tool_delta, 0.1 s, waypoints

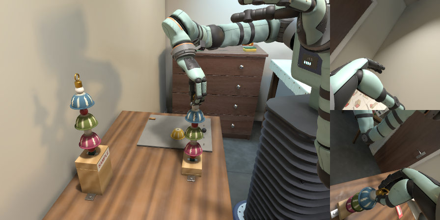R 79 246 548, 0 100 1, 33 1 -94, 10, tips 12 27 105, 21 51 105, 5 48 106. L 98 8 305, -98 -1 20, 19 34 92, 81, tips 13 10 103, 18 -89 104, 3 -90 105. Base. Camera 483, -1 45 89, 100 1 0

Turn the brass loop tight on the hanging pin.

R503500500499500594490t502513496i498494498m500497497 L500500500499501499500t500500500m500500500 B500500500
